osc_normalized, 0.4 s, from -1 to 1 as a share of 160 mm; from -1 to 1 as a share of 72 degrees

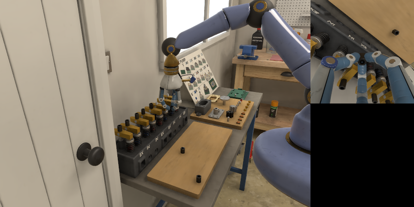R 577 10 172, 0 0 -100, -15 99 0, 9, tips 0 -13 145, 11 7 145, -10 6 145. Base. Camera 141 823 594, 49 -77 -40, -85 -52 -3

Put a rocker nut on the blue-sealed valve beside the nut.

[0.439, -0.169, 0.179, -0.004, 0.002, 0.348, 0.69, 0.000, 0.000, 0.000, 0.000, 0.000, 0.000, 0.000, 0.000, 0.000, 0.000, 0.000, 0.000]
